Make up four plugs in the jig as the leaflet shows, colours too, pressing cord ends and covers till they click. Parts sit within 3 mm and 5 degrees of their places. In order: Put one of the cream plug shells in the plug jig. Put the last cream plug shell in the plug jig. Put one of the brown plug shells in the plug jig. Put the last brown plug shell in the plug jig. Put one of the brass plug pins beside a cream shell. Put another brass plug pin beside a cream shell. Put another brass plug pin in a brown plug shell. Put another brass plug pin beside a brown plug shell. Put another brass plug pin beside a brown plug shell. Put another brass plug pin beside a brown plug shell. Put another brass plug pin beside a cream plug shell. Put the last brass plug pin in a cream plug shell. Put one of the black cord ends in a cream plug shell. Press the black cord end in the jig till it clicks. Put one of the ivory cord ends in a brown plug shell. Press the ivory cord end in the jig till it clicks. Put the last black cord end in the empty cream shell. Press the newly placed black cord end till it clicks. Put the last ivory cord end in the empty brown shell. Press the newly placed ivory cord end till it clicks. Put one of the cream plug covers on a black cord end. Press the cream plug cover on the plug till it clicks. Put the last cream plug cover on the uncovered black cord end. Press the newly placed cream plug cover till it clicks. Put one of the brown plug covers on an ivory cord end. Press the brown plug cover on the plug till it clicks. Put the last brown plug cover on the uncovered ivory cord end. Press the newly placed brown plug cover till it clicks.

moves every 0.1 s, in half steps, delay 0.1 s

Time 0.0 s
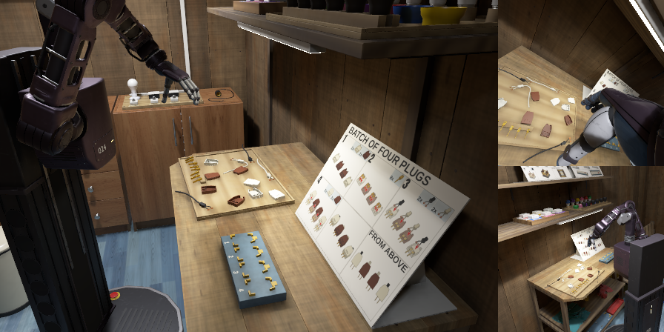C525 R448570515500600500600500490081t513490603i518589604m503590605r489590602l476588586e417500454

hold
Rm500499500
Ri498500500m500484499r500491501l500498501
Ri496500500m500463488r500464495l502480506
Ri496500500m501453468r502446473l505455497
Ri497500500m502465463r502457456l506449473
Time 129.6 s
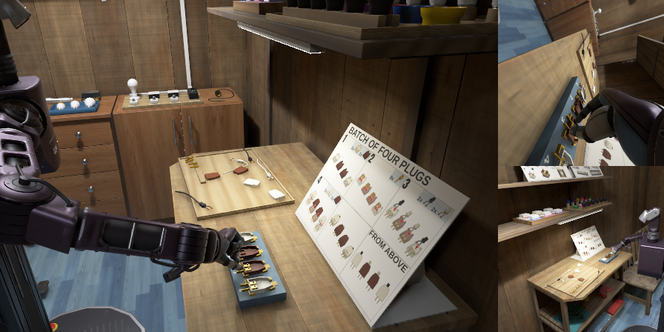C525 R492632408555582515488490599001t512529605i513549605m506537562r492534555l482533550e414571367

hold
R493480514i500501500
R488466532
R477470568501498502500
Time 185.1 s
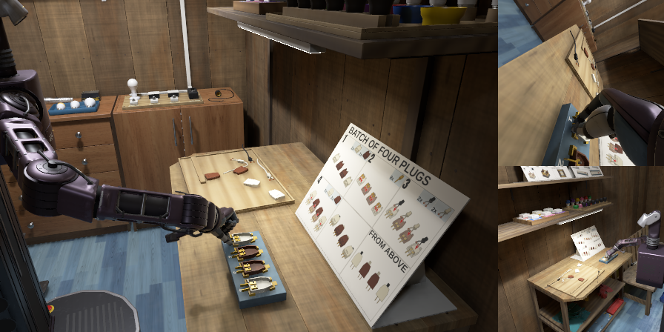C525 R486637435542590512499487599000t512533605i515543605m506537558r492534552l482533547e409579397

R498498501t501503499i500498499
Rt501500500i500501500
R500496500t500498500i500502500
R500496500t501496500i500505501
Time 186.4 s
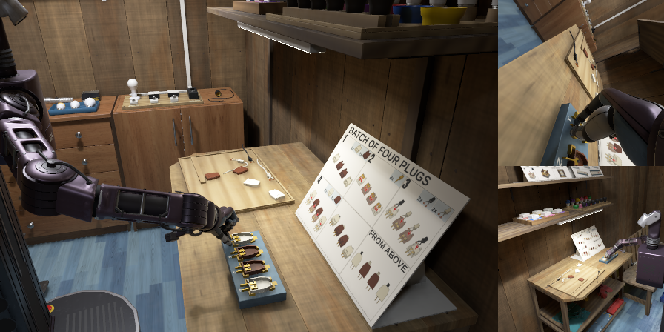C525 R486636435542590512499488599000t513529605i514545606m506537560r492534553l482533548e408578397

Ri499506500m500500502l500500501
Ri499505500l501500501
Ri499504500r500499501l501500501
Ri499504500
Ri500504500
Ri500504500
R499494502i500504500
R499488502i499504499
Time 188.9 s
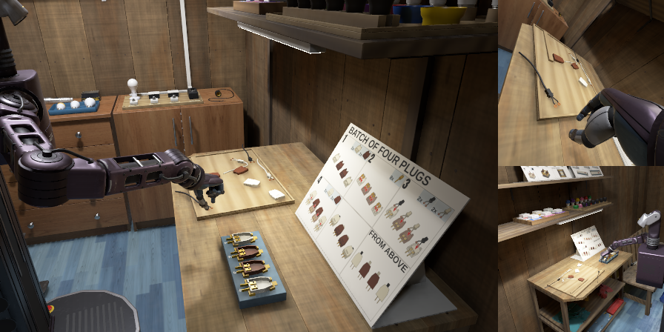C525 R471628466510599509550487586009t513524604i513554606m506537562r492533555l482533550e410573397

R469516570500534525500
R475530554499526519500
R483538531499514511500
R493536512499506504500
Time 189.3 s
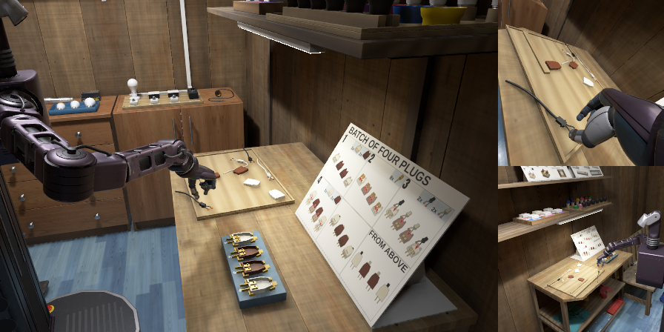C525 R463632482494599509572499570009t513524604i513554606m506537562r492533555l482533550e417577405

R499522502
hold
R498500501
hold
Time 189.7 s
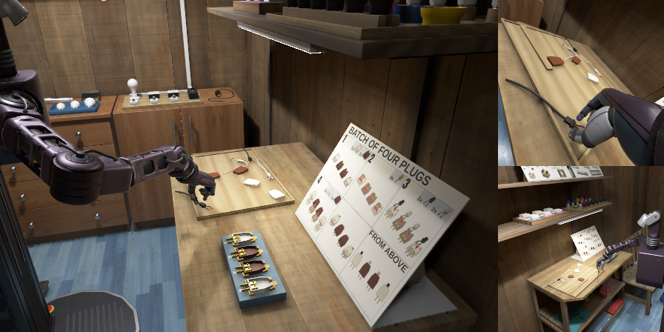C525 R463636483493599509572499569009t513524604i513554606m506537562r492533555l482533550e417578406

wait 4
R497504513t500502500i500499500
R496510524
R495514526
R495516520499500498500
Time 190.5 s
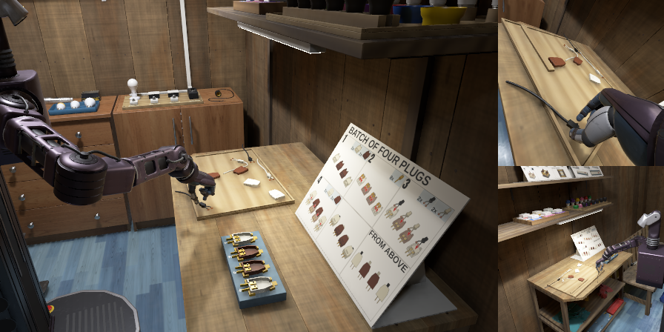C525 R462637486493599509572499569007t513525604i513553606m506537562r492533555l482533550e418579407

R495514512
R497512503
R498508501
R498506501
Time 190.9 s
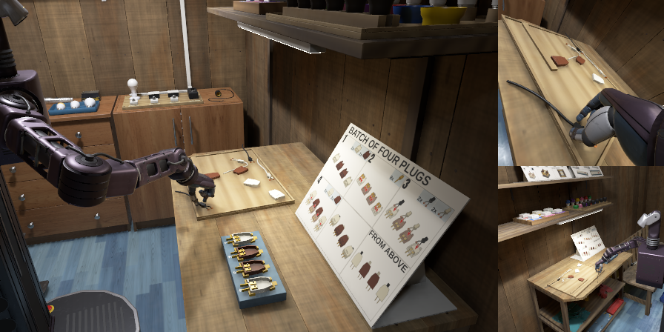C525 R462640487493599508572499569007t513526604i513553606m506537562r492533555l482533550e419581409

R501504502
R501504504
R501504504t500499500
hold
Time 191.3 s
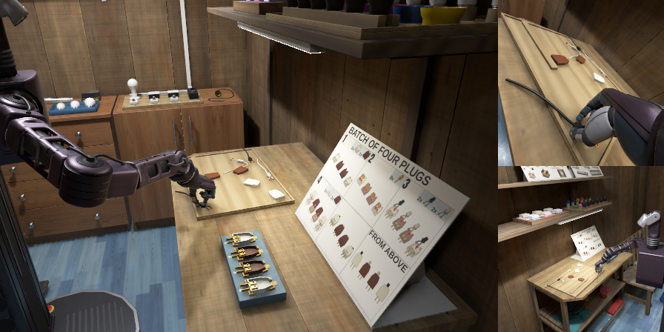C525 R462641488493599508572499569006t512526604i513553606m506537562r492533555l482533550e419582409

hold
Rt500504500i501494500
hold
Rt500504500i501493499
Rt500504500i501492499
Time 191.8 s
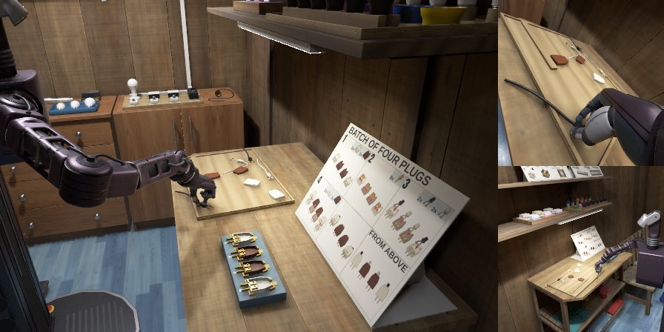C525 R462641488494599509572499569002t513528604i513550606m506537562r492533555l482533550e419582410

Rt501503499i501494498
Rt501508497i502491496m500500498r500500498l500500499
R498500501t501509497i502490496m500500497l500500498
R498496501t501510497i501490497r500500497
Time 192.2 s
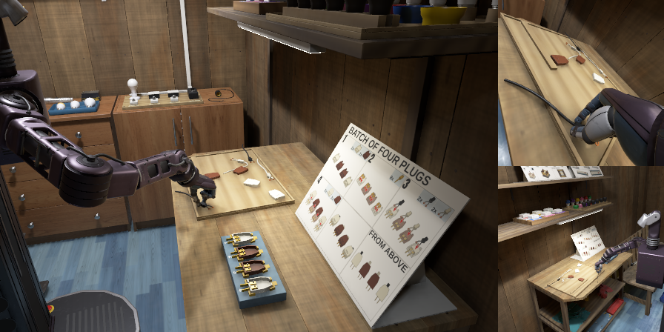C525 R462641488494599509572499569001t513529604i514547606m506537562r492533555l482533550e419582410

R499488502m500500497l501500498
R499474502r500500498l501500498
R499466502
R498476501i502490496m500500497r500500498l500500498
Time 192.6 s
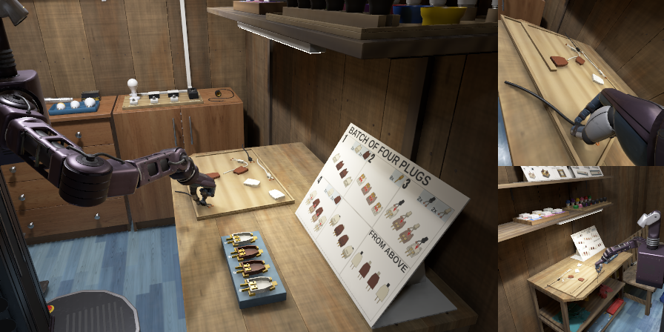C525 R462639488493599508572499569000t513529604i513547606m506537558r492533552l483533547e419581409

R498490501
Rr500500498l500500498
Rm500500498r500500498
hold
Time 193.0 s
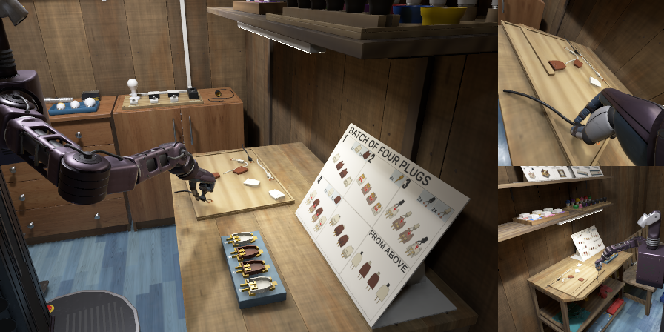C525 R462636488493599508572499569000t513529604i514547606m506537555r492533550l482533545e419580409

R498488501
R498470501m500501498r499501499l500501499
R497450488500506500500
R494436469498518501500
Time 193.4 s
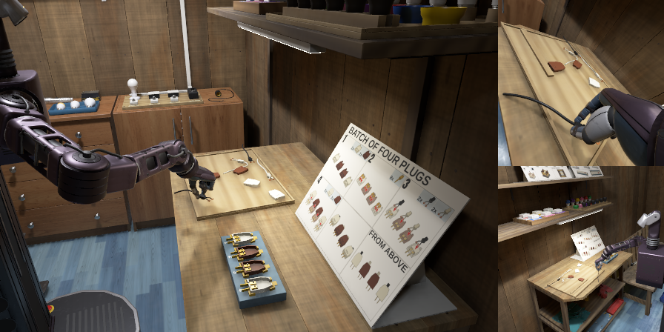C525 R462632488494599509573499569000t513529604i514547606m506537553r492534548l482534544e419578407

R489438443496528501500
R486458423496538501500
R486480417496542499500i501491497r500501499l500501500
R487492419496542499500
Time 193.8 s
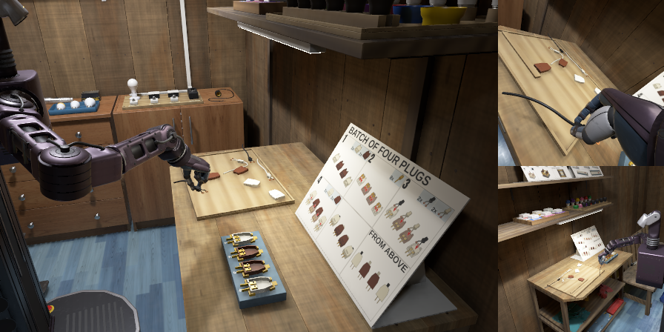C525 R461622477495600508584500555001t513529604i514547606m506538552r491534548l482534543e413573400

R489498426496538499500
R489500437496532501500
R493500456496522501500
R497500480
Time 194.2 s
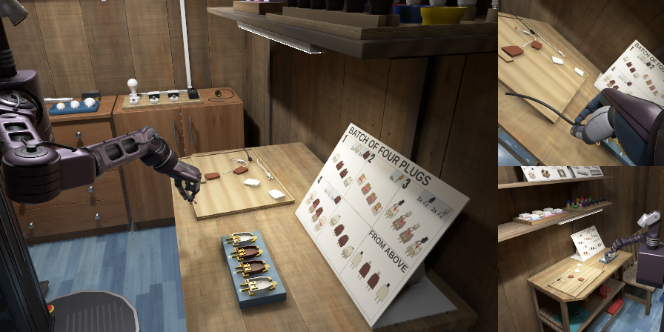C525 R459621461497600507595501530001t513529604i513547606m506538552r492535547l482535543e404569392

hold
hold
hold
R499498502500502500500
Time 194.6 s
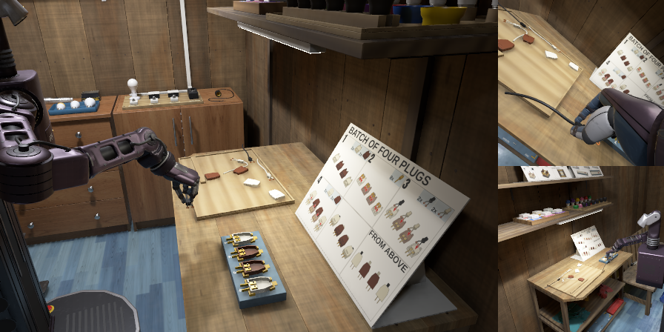C525 R458621458497600506597501526001t513529604i513547606m506538552r492535547l482535543e403569391

hold
B502502504
B508507515
B516515531
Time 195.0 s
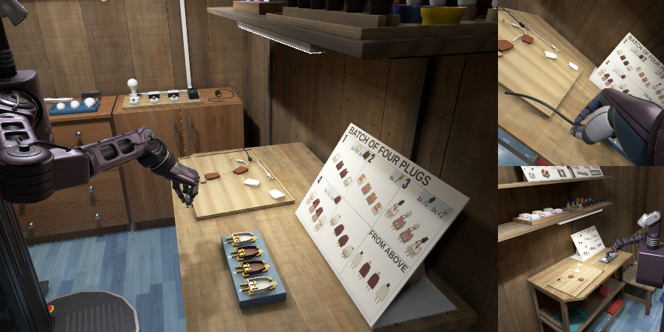C525 R459621459497600506597501525001t513529604i513547606m506538552r492535547l482535543e404569392

B523523547
B529529559
B533533566
B535535570
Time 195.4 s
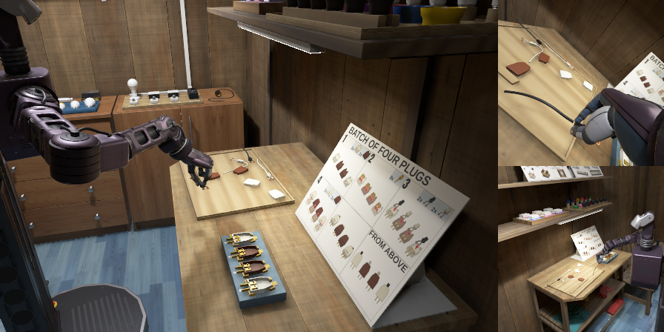C525 R466621488496600506593501537001t513529604i513547606m506538552r492535547l482535543e420569414

B534534569
B531532564
B526527555
B520520541
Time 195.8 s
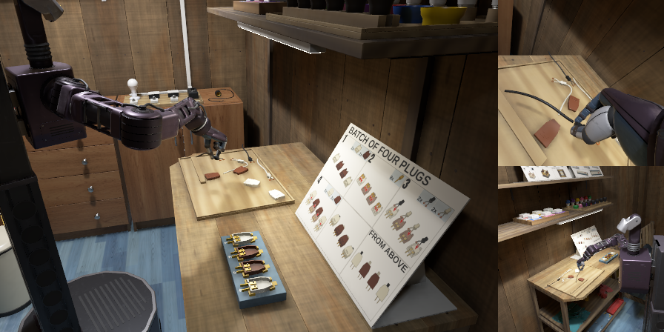C525 R470621535495600504584502555001t513529604i513547606m506538552r492535547l482535543e439569453

B513512525
hold
hold
hold
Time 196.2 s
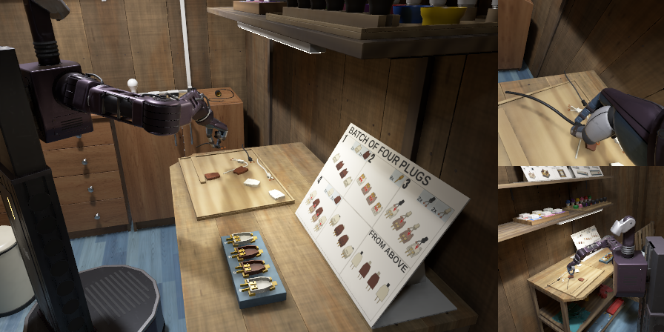C525 R468621554495600504579502562001t513529604i513547606m506538552r492535547l482535543e444569470

hold
hold
hold
hold
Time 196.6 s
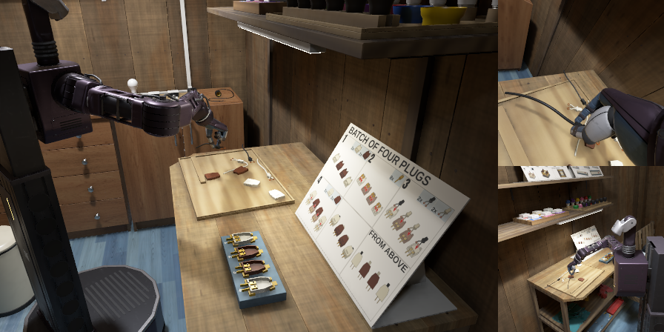C525 R468621553495600504579501562001t513529604i513547606m506538552r492535547l482535543e445569470

R503498481500510500500
R510498460498522499500
R518498433497534497500
R523498415497544497500
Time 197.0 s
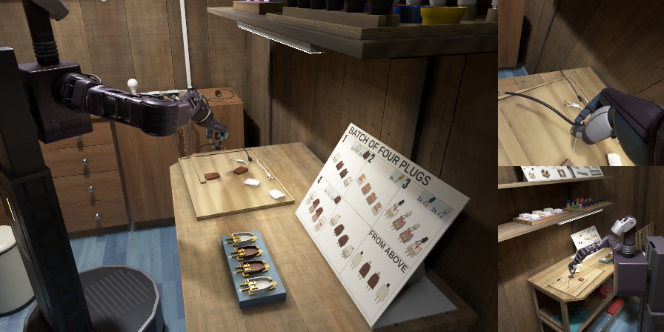C525 R469621549496600504583502556001t513529604i513547606m506538552r492535547l482535543e443568468

R526498404497550497500
R527500400497554497500
R529500397499554496500
R528500395499554496500
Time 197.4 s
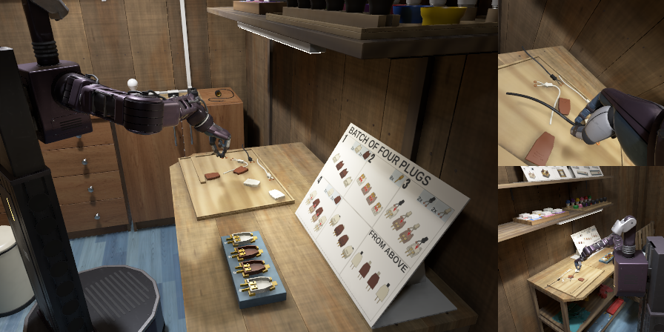C525 R475621530499600503597500525001t513529604i513547606m506538552r492535547l482535543e436563458

R530498395497556497500
R529498399499554496500
R529500397499554496500
R529500397499554496500e474492480
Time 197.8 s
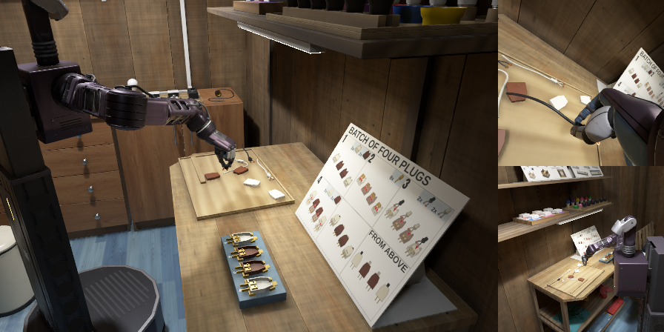C525 R482621509503600503599498486001t513529604i513547606m506538552r492535547l482535543e429558452

R529500397499556496500
R529498399501556496500
R529500397501554496500
R531500397502554493500
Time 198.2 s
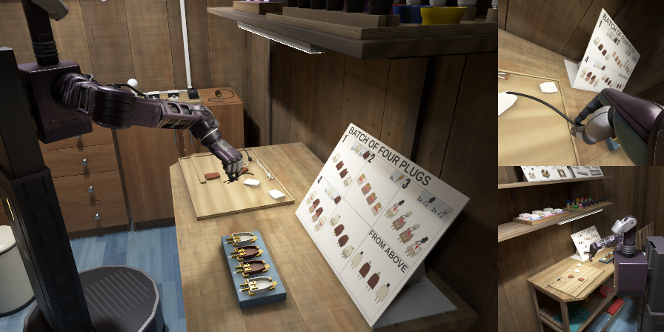C525 R488621487506600502586496449001t513529604i513547606m506538552r492535547l482535543e424556448

R529500397502554493500
R531498397503554495500
R529498399503554495500
R528500404503552495500
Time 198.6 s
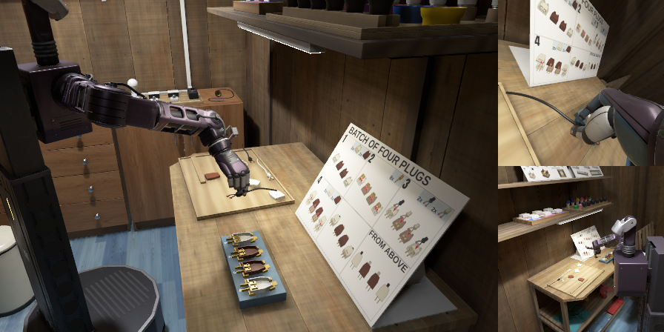C525 R495621462511599501556495417001t513529604i513547606m506538552r492535547l482535543e423555448

R526508410503548495500
R523518422503542495500
R516536444501530496500
R510548468501518498500
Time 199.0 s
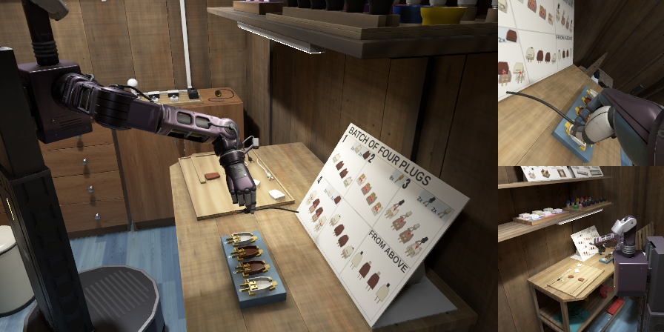C525 R500623446514599500528496404001t513529604i513547606m506538552r492535547l482535543e426557449

R503548489
R499536498
R499520502
R499506502
